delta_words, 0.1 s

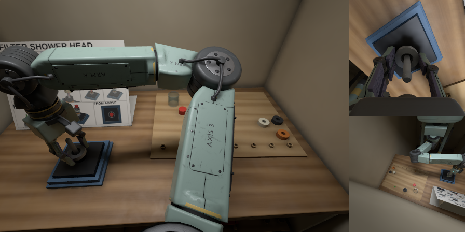R -279 392 275, 0 100 0, 47 0 88, 46. Base. Head -3 43. Camera 465, 0 69 73, 100 0 0

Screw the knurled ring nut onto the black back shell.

R down 2 cw 27 close 9 B500500500
